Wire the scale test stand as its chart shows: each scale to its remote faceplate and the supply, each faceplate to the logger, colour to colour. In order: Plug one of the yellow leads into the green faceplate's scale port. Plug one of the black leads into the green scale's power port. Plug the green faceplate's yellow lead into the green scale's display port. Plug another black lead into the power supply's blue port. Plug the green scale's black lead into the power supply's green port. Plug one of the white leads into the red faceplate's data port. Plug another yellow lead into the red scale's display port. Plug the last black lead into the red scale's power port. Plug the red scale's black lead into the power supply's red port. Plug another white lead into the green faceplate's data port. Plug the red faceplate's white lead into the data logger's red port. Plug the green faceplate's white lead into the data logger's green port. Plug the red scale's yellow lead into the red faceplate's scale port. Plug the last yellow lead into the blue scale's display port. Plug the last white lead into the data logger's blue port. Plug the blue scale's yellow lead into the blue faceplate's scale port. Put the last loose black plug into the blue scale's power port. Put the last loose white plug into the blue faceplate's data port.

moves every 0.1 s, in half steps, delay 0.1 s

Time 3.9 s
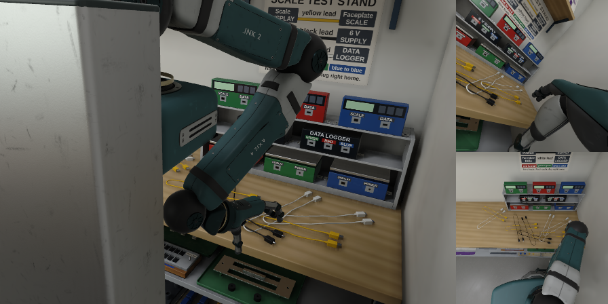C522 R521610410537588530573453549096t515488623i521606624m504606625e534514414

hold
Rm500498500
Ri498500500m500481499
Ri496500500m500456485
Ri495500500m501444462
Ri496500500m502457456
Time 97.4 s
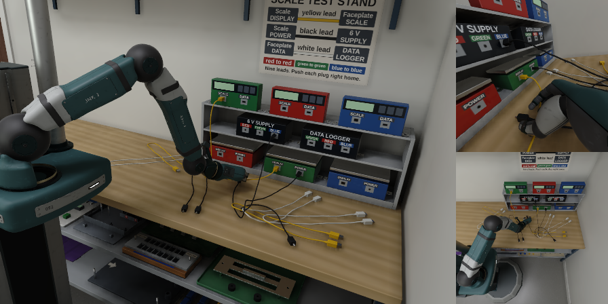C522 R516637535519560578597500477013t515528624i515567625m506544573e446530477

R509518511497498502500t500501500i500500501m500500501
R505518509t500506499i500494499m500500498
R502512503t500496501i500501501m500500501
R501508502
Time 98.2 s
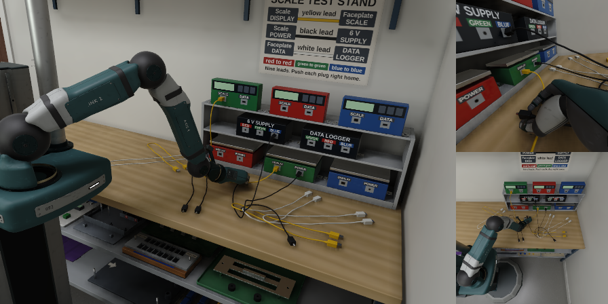C522 R518642537517561577598500478012t516528625i516566626m506543574e447533479

Ri500493500
Rt499506500i500493500
Rt499505500i500494500
Rt499503500i500496500
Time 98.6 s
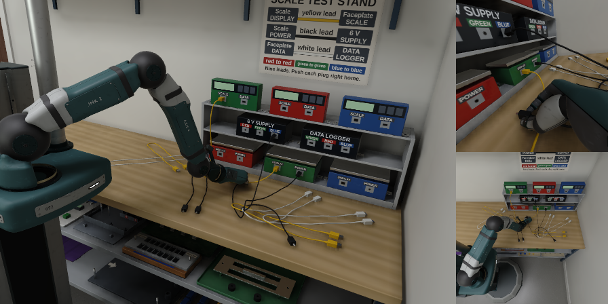C522 R518641537517561577598500478003t516533625i516559627m506543574e447533479

Rt500508497i502491497m500500499
Rt500513496i502486495m500500497
Ri502487496
Rt500510497i502490497m500500497
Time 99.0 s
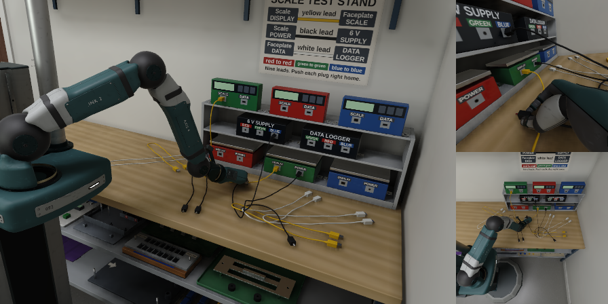C522 R518641537517561577598500478001t516534625i516557626m506544572e447533479

Rm500500497
Rm500500497
Ri501490497m500500497
hold
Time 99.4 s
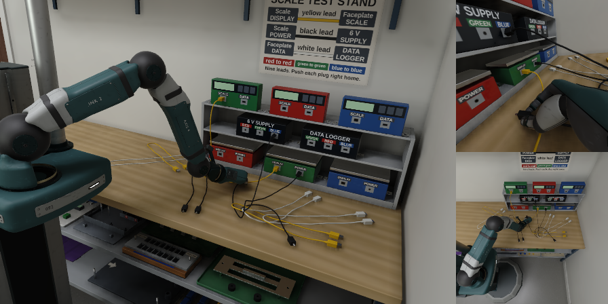C522 R518641537517561577598500478002t516534625i517557626m506544569e447533479

R503500505499498498500m500500497
R504498511
R504492519500498500500
R504484523m500501498
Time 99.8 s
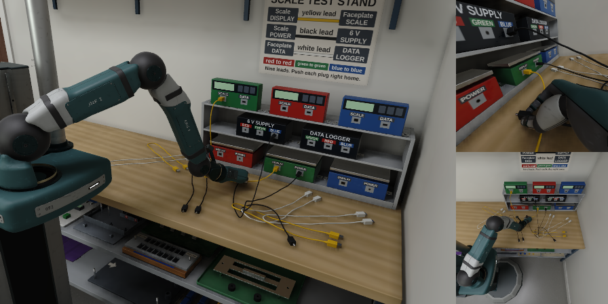C522 R519641540516562577598500480002t516534625i516557627m506544566e447534479

R504474519500498500500
R503468512
R500470504
R498478501
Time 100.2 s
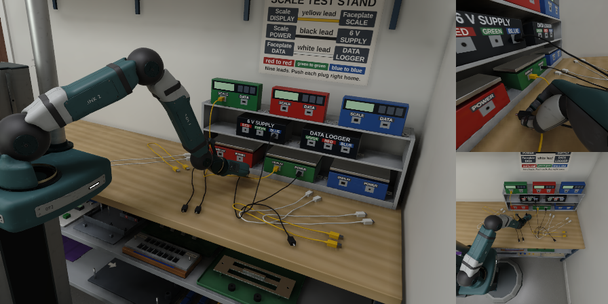C522 R519635543515562577598500481002t515534625i516557627m506545565e445530479

R500490500
hold
R500498500
hold
hold
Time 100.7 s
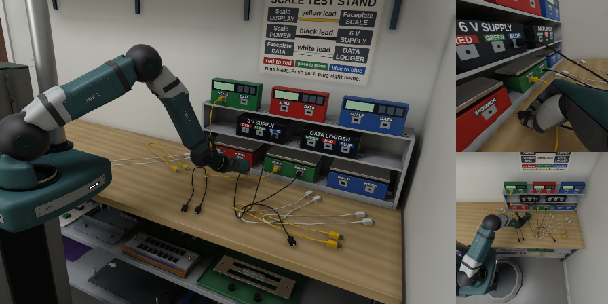C522 R519634543515562577598500481002t515534625i516557627m506545565e444529479

hold
R502486499502502503500
R502468496506506510500
R505442493509512520500
R506420490511518526500
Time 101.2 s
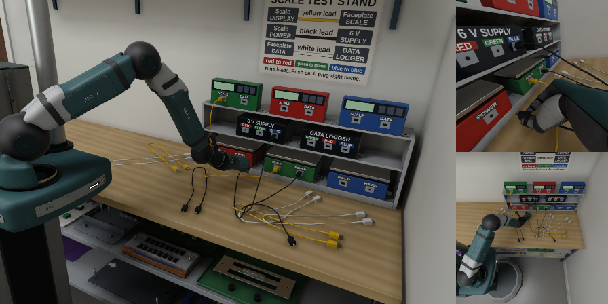C522 R520629542515560579597506477002t515534625i516557627m506545564e442524476

R509406488513520530500t501510497i502489496
R515402489512522528500
R522410490512522525500t501512497i502488496m500500499
R529424490511520523500t501514496i502487495
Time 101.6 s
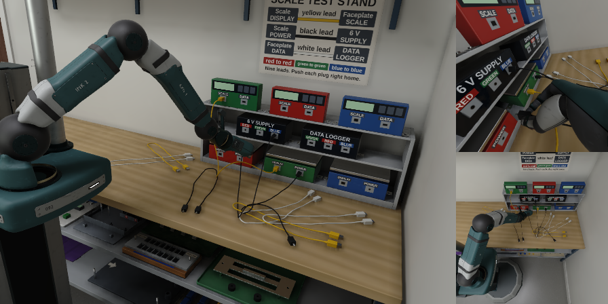C522 R522608540515555582589528465002t515534625i516557626m506545564e434511470

R532446500507516519500t501515496i502485495
R531470510504512514500t501513496i502486495m500500499
R525488520502506508500t501515496i502485495
R521496527501500502500t501516495i503483494
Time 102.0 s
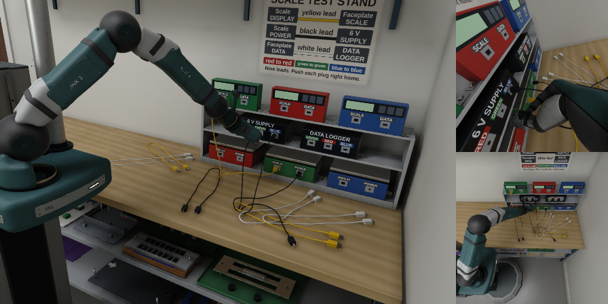C522 R529599541517553583580542457002t515535625i516557626m507545563e435511469

R513500522t501512497i502488496
R507500512t501509497i502490497
R503498505
Rm500500501
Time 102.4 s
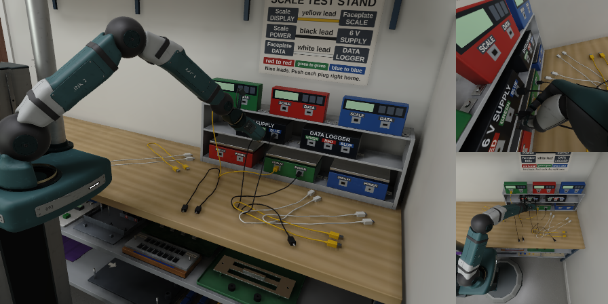C522 R532598545516553583580542458002t515534625i516557626m507545563e436513471

hold
R500500500500500500500
hold
hold
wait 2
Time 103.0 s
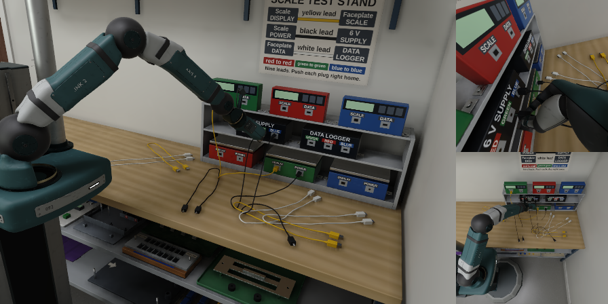C522 R532598545516553583580542458002t515534625i516557627m507545564e436513471

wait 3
R500500504499500503500
R502502508497500506500
R505500509497500506500
R504500507497500506500
R501500506
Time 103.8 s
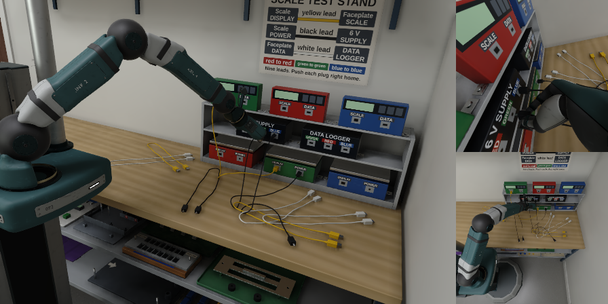C522 R532599547514555582578545457002t515534625i516557627m507545564e437515472

R501500506
R503498505t502510498i501490497
R503500505
R503500505
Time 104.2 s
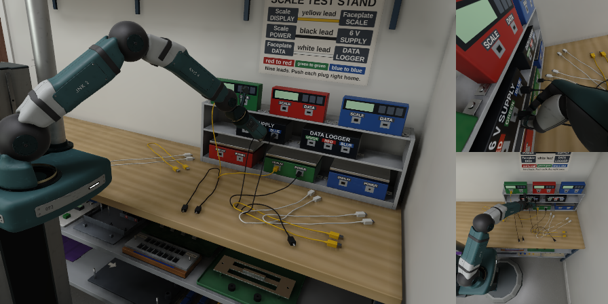C522 R533599548514555582578545457002t515534625i516557627m507545564e437516473

R503500505
R503498505
R503498505t503511496i502488496
Rt503513496i502487496m500500499
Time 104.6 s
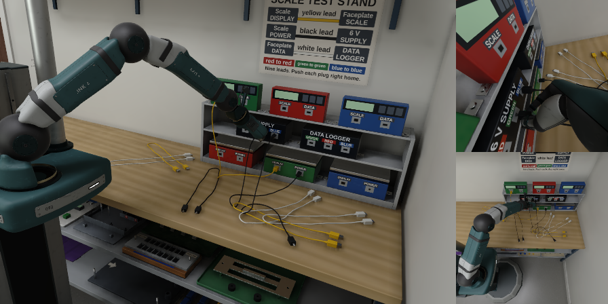C522 R533599549513555582578545457002t515535625i516558627m507545564e438516473

Rt504514496i503485495
Rt504515495i503484494
Rt504516494i503482493
Rt503517494
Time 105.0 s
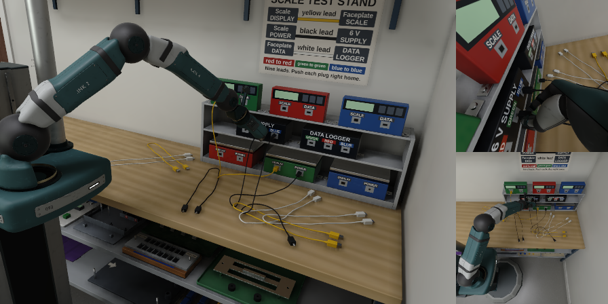C522 R533599549513555582578545457001t515535625i517557627m507545563e438516473

hold
R499500503499498498500t504522492i503478491
R498498508500496496500t505530487i505470485
R497496511i505469485
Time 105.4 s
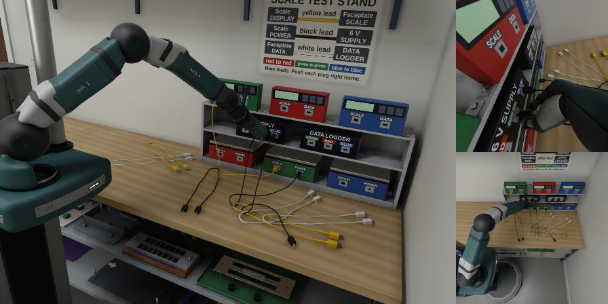C522 R533599549513556582579545457000t516536625i519557627m507545563e438516473

R499494510i503468484
Rt506529487i505469485
R501498509
R501498513
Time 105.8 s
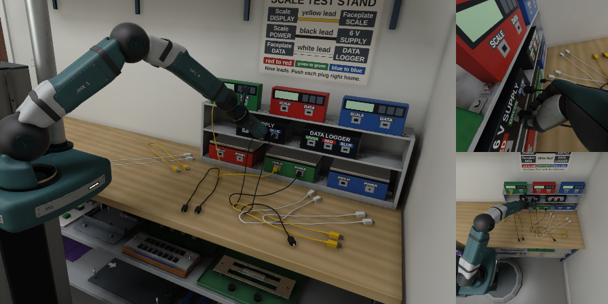C522 R533598550513555582579544458000t515536624i516557626m507545563e438516473

R500498516501498497500
R503498517
R503498517500498500500
R500498516
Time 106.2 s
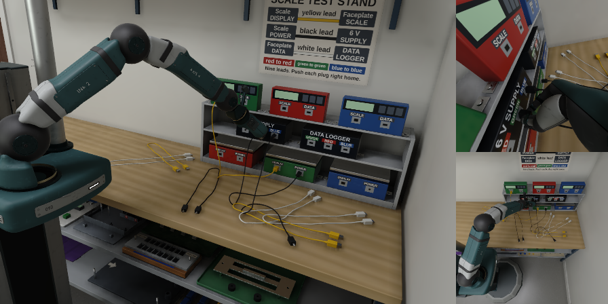C522 R533598551513555582580543459000t517537624i516558627m507545563e438517474

hold
hold
R502500511t502519493i504478491
R503500505502500499500t501504499i501495499
Rt500498500i500501500
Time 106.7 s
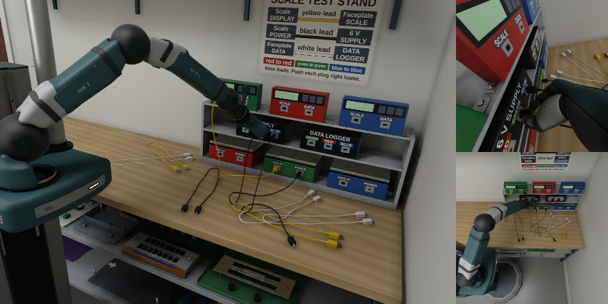C522 R533598551512556582580544459000t516537624i516558627m507545563e438517474

R501500506t500496500i499503500
Rt500493500i498507499m500500501
R498500501500500500500t500498500i500501499m500499503
R496498493t500492500i500508498m500499505
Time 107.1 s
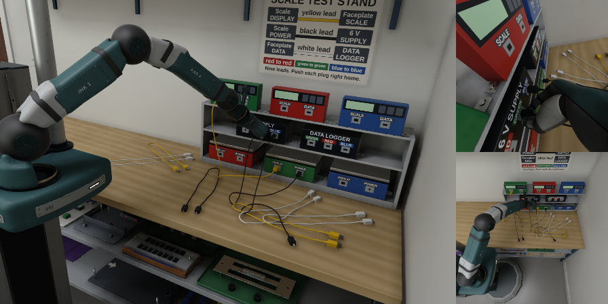C522 R533598552512555582580544459007t516532624i515563627m507545564e438517474

R494496485500502500500t500493500m500500504
R490492476i500506499m500500504
R484488465500502500500
R486486455499502498500m500500502
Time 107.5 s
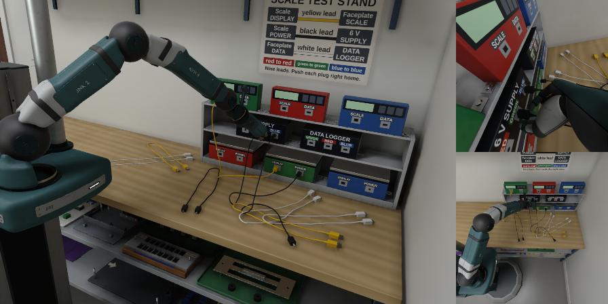C522 R532597548514555582580543458017t516525624i515570625m507544569e436513472

R491482445498502497500m500500502
R502480432496502493500i500499500m500500502
R516482424494502490500m500500502
R536492426492502486500m500500502
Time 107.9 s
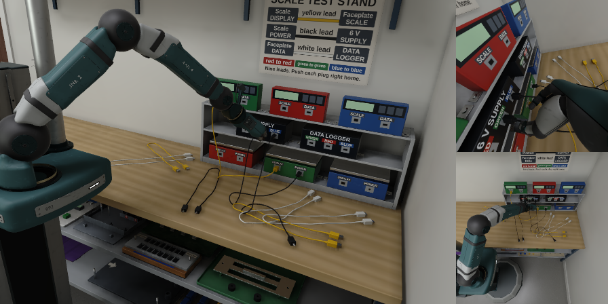C522 R531593535518556581580539455018t516524624i515570625m507544571e433507465

R552504435491500484500m500500502
R568516446489500485500
R579526452488498484500m499500502
R587532454488498484500
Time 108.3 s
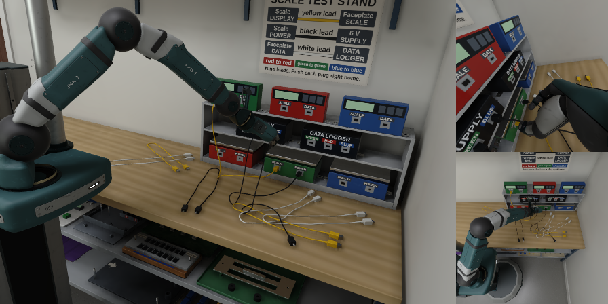C522 R544595521524560577584527453017t516524624i515569625m507544573e440512462

R585532455488498484500
R580530458488498484500
R575528461489498485500
R558532469491498489500
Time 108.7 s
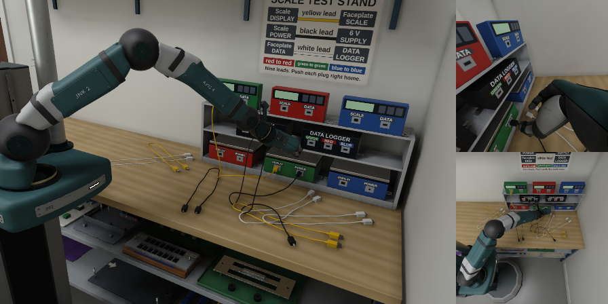C522 R562602513529564571588512453017t516524624i515569625m506544574e450523460

R542538476493498492500
R525554483496500493500
R516572491497498495500
R513586499497498495500
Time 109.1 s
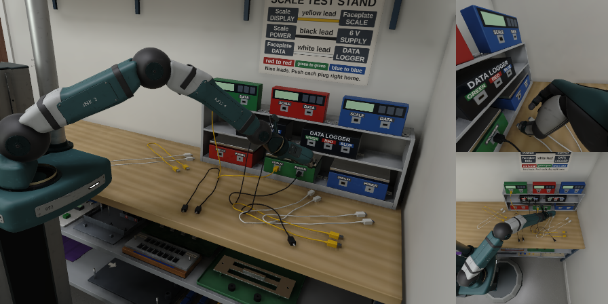C522 R570612509532565568588505454017t516524624i515569625m506544574e456534460

R515590505497496495500
R518582515495496496500
R520568523496496498500
R517544520498496497500
